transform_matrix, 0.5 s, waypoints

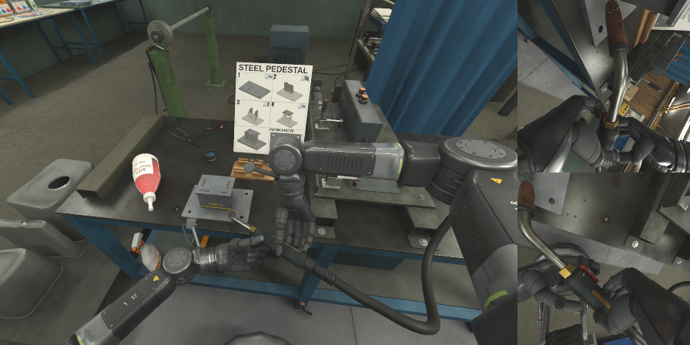R 302 -108 128, -78 31 -55, 32 -56 -77, 30, tips 15 24 124, 18 69 126, 4 69 125, -12 70 121, -28 64 109. L 339 -77 110, -11 -83 55, -29 55 78, 70, tips 15 -5 124, 24 -90 126, 7 -89 126, -10 -40 66, -21 -39 60. Base. Head -8 42. Camera 79 -15 610, 70 -10 -70, -14 -99 0
right matrix: 0.543 0.317 -0.777 0.302 0.770 -0.558 0.311 -0.108 -0.335 -0.767 -0.547 0.128; gripper: 0.030; thumb: 0.015 0.024 0.124; index: 0.018 0.069 0.126; middle: 0.004 0.069 0.125; ring: -0.012 0.070 0.121; little: -0.028 0.064 0.109
left matrix: 0.950 -0.291 -0.113 0.339 0.071 0.553 -0.830 -0.077 0.304 0.780 0.546 0.110; gripper: 0.070; thumb: 0.015 -0.005 0.124; index: 0.024 -0.090 0.126; middle: 0.007 -0.089 0.126; ring: -0.010 -0.040 0.066; little: -0.021 -0.039 0.060
base: 0.000 0.000 0.000
head: -0.141 0.735

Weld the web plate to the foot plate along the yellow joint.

right matrix: 0.554 0.318 -0.769 0.310 0.759 -0.573 0.310 -0.111 -0.342 -0.755 -0.559 0.118; gripper: 0.015; thumb: 0.019 0.066 0.106; index: 0.020 0.042 0.116; middle: 0.005 0.054 0.119; ring: -0.012 0.064 0.120; little: -0.027 0.062 0.109
left matrix: 0.950 -0.291 -0.112 0.347 0.071 0.553 -0.830 -0.080 0.304 0.781 0.546 0.098; gripper: 0.055; thumb: 0.015 -0.013 0.125; index: 0.024 -0.085 0.126; middle: 0.007 -0.080 0.126; little: -0.021 -0.039 0.059
